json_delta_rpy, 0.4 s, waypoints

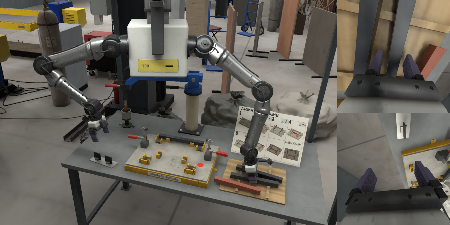R 133 -322 238, 8 19 -98, -92 40 0, 94. L 256 525 43, 9 25 -96, 95 -32 0, 51. Base. Camera 1615 62 1157, -89 0 -46, -1 100 0

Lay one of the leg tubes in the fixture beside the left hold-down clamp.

{"right": {"position": {"x": 1.1, "y": 0.3, "z": -0.5}, "rotation": {"roll": 0.3, "pitch": -0.2, "yaw": 0.1}}, "left": {"position": {"x": 0.5, "y": 0.2, "z": 0.4}, "rotation": {"roll": 0.6, "pitch": -0.2, "yaw": 0.0}, "grip": 0.12}, "base": {"forward": -0.9, "left": 0.4, "turn_left": 0.0}}
